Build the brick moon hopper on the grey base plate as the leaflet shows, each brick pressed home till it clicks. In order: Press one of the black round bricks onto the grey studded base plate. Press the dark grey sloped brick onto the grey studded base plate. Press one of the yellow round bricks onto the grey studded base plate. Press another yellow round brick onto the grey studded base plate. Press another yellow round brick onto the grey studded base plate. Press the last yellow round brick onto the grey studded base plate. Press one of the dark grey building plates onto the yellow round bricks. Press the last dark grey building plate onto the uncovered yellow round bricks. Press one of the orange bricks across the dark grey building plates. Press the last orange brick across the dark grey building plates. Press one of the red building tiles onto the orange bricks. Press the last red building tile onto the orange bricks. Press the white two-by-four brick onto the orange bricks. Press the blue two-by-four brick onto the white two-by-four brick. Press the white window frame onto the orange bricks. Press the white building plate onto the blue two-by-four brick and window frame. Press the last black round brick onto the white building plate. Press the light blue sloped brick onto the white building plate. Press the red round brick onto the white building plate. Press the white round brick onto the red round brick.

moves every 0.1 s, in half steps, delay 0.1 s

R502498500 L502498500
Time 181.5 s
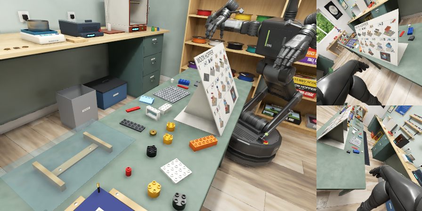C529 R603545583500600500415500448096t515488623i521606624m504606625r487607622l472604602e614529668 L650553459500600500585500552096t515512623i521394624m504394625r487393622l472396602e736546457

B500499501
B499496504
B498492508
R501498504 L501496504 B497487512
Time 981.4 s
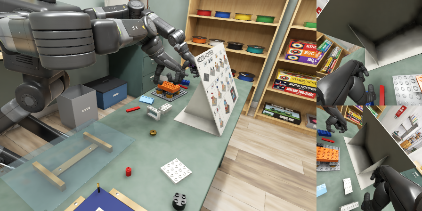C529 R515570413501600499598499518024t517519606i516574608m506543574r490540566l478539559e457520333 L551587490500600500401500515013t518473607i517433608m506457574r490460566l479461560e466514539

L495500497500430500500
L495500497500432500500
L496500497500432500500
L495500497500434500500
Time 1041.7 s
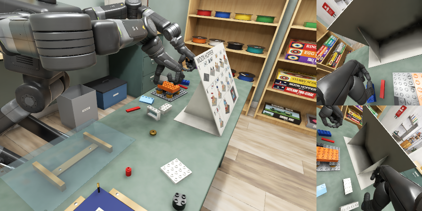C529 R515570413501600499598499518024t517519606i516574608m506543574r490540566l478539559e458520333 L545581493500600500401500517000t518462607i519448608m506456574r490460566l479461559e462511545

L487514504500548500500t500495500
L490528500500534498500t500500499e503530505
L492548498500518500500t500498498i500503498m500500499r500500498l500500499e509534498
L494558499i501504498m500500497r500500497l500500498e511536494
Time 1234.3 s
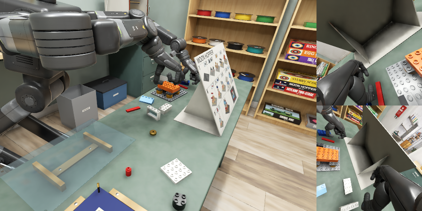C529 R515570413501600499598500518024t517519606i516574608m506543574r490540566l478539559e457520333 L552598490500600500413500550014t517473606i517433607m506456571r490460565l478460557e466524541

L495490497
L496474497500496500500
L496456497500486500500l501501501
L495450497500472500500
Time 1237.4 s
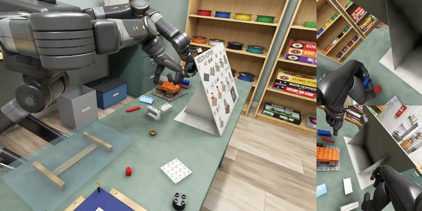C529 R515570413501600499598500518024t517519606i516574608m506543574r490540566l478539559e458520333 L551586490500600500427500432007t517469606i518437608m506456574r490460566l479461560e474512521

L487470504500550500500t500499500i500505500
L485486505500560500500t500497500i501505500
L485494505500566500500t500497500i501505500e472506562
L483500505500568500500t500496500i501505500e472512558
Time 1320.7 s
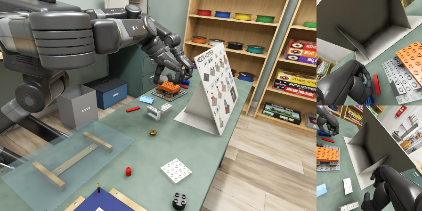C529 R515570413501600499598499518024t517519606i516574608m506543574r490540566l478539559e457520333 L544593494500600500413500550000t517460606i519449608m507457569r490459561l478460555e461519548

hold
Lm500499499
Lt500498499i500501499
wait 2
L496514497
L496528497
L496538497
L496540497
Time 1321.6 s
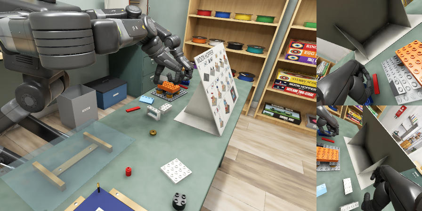C529 R515570413501600499598499518024t517519606i516574608m506543574r490540566l478539559e457520333 L544596494500600500413500550000t517460606i519449608m507456568r490459561l478460555e461521548

L495536497
L494530499
L495522497
L496518497
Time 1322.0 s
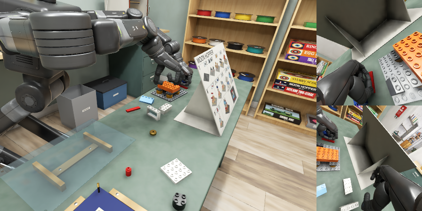C529 R515570413501600499598500518024t517519606i516574608m506543574r490540566l478539559e457520333 L544603494500600499413500550000t517460606i519449608m507456568r490459561l478460555e462524547

L501512494
L508510489t501496498i501502499r500500499l501500499
L522510484m500500498r500499498l501500498
L533510478r500499498e528524461
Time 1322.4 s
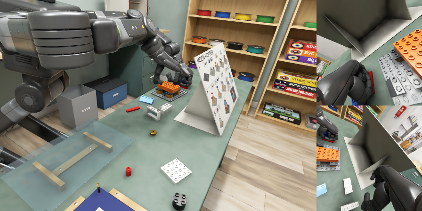C529 R515570413501600499598499518024t517519606i516574608m506543574r490540566l478539559e457520333 L545604494501600499413501549000t517461606i520450606m507456568r490459561l478460555e463526546

L528510481i500503500m500500497r500499498l500499498e526522462
L517508485r500499498
L505508493
L499506496i500503499
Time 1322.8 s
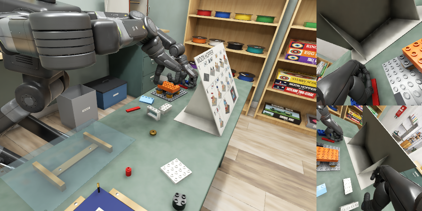C529 R515570413501600499598500518024t517519606i516574608m506543574r490540566l478539559e458520333 L552604490500600499413501550000t517461605i520450606m507456565r490458558l478459553e467527540

L495496497
L495484497
L495466497t501500500i499498500m500500502r500501501l501501501
L495456497t500507502i498489501m500502504r500502503l500501502
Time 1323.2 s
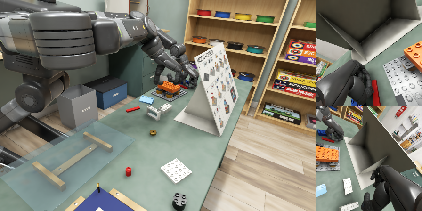C529 R515570413500600499598500518024t517519606i516574608m506543574r490540566l478539559e458520333 L552604490500600500413500550000t517461606i519450607m507456565r490458558l478459552e467527540

L495470497t500510499i498484500m500501507r500502507l500501504
L495488497t499511501i498486501m500500504l500501503
Lt500508500i499492500m499499506r500500504
Lr500500502l500500502
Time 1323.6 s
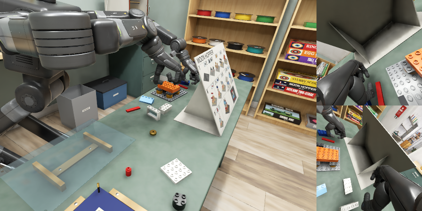C529 R515570413501600499598499518024t517519606i516574608m506543574r490540566l478539559e457520333 L552598490500600500413500550008t517470606i518435608m507457571r490460564l478460556e467524541

Ll500500502
L495496497r500500501
L496490497l500500502
L496474497500496500500
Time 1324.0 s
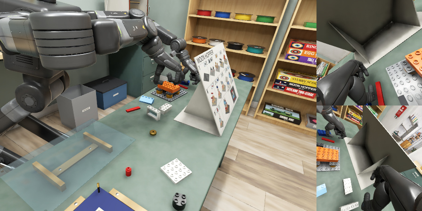C529 R515570413501600499598500518024t517519606i516574608m506543574r490540566l478539559e457520333 L552598490500600500413500550014t518474606i517432608m506456574r490460566l478460558e467524541

L496456497500486500500e501478496
L495450497500472500500l501501501e502460490
L493460495502456500500l501501500e503456482
L493476496502444500500e508474479
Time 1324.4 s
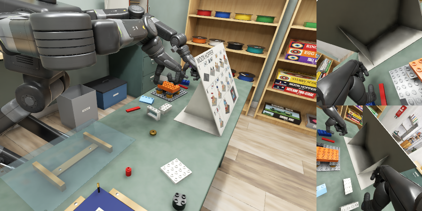C529 R515570413501600499598500518024t517519606i516574608m506543574r490540566l478539559e458520333 L552591491500600499409500541015t518474606i517432608m506456575r490460566l478461560e466518541

L495492497502436500500e512498478
L496500497500432500500e518502469
L496500497500432500500
L495500497500432500500
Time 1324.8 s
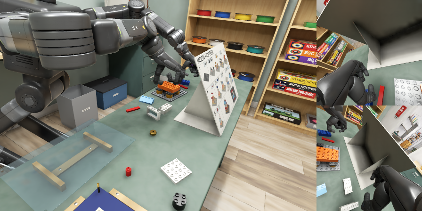C529 R515570413501600499598500518024t517519606i516574608m506543574r490540566l478539559e457520333 L552587491500600500400500501015t518474606i517432608m506456575r490460566l479461559e467513537

L493500496500432500500
L495502497500434500500e525504446
L496500497500436500500
L496500499502444500500
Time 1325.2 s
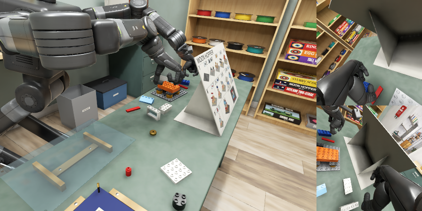C529 R515570413501600499598500518024t517519606i516574608m506543574r490540566l478539559e457520333 L551587490500600500410500455015t518474606i517432608m506456575r490460566l479461559e471511528

L495502497502458500500
L495510497500474500500
L496518499500488500500
L496520499
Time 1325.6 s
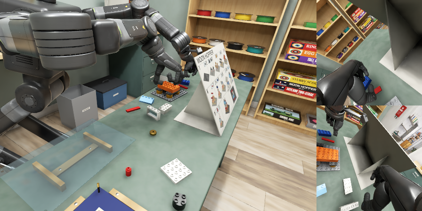C529 R515570413501600499598500518024t517519606i516574608m506543574r490540566l478539559e458520333 L551588490500600500428500430015t518474606i517432608m506456575r490460566l479461559e474512521

L498516500
L498510498
hold
hold
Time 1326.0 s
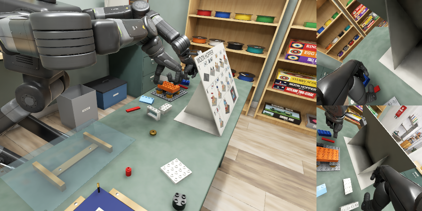C529 R515570413501600499598500518024t517519606i516574608m506543574r490540566l478539559e458520333 L551591490500600500429500429015t518474606i517432608m506456575r490460566l479461559e475514520

hold
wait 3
L496494499t500495500i501505500
L496484499500502500500
L494464499500508500500i501505500
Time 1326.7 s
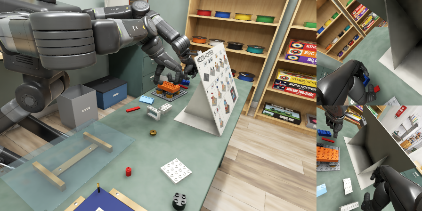C529 R515570413501600499598500518024t517519606i516574608m506543574r490540566l478539559e458520333 L551590490500600500429500429011t518472607i518434608m506456575r490460566l479461559e475514520

L492452500500520500500t500498500i500505500
L489454502500536500500i500505500e480476539
L487470504500552500500t500498500i500505500e476482550
L485484503500562500500t500497500i501505500
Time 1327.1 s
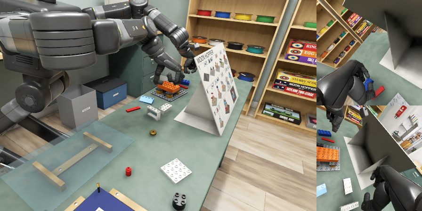C529 R515570413501600499598500518024t517519606i516574608m506543574r490540566l478539559e458520333 L550582491500600500418500443005t518468607i518440608m506456575r490460566l479461559e472509525

L485496505500566500500t500497500i501505500
L485498505500566500500t500497500i501505500
L483502505500566500500t500497500i500505500e473518554
L483502505498568500500t500497500e474518548
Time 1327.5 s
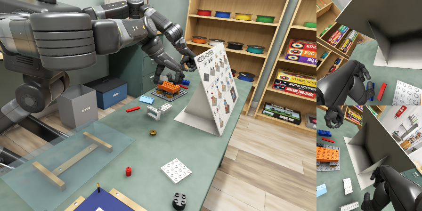C529 R515570413501600499598499518024t517519606i516574608m506543574r490540566l478539559e458520333 L548581492500600501401500485000t518465607i519446608m506456575r490460566l479461559e466508537

L483500505498568500500t500497500
L483500505500566500500t500497499
L485502503500562500500t500496499i500501499
L487514504500548498500t500495500
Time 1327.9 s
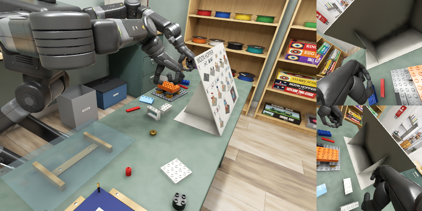C529 R515570413501600499598499518024t517519606i516574608m506543574r490540566l478539559e457520333 L545581493500600500405500531000t518461606i519448608m506457574r490460566l479461559e461511546

L489530502500532498500t500498500
L490548498500518500500t500499499i501504498m500500499r500500499l500500499
L493558496t500499498m500500497r500500497l500500498
L495550497l500500497e512532492
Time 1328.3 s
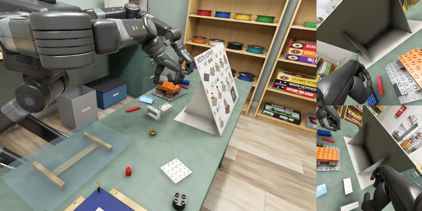C529 R515570413501600499598500518024t517519606i516574608m506543574r490540566l478539559e457520333 L544587494500600500413500550000t517460606i519448608m506457574r490460565l479461559e460517549

L496532497m500500497r500500497e512522490
L496514497m500500497r500499498l500499498e507512493
hold
Lm500500498r500499499l500499499
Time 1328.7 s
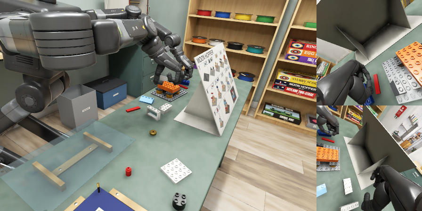C529 R515570413501600499598500518024t517519606i516574608m506543574r490540566l478539559e458520333 L544594494500600500413500550000t517460606i520449608m506456570r490459562l479461556e461520549

hold
hold
Lr499500499
Li500502499
hold
Lt500499499
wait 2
L496512497
L496526497
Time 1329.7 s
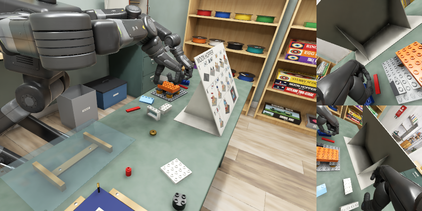C529 R515570413501600499598500518024t517519606i516574608m506543574r490540566l478539559e458520333 L544593494500600500413500550000t517461606i519449608m506456568r490459561l478460555e461520549

L496540497
L496542497
L495538497
L495528497
